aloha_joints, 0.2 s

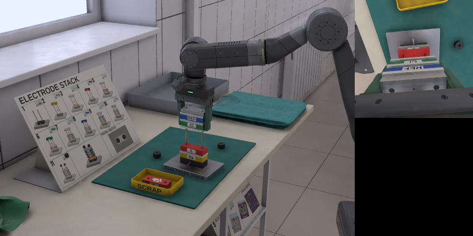R joints 2 36 61 0 84 -68, 623 -83 157, 0 0 -100, 92 -40 0, 80. Torso joints 374. Camera 446 1399 739, 14 -92 -35, -99 -15 0
[0.030, 0.629, 1.057, -0.003, 1.459, -1.189, 0.73, 0.374]

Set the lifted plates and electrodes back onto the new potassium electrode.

[0.030, 0.639, 1.088, -0.003, 1.416, -1.190, 0.68, 0.374]
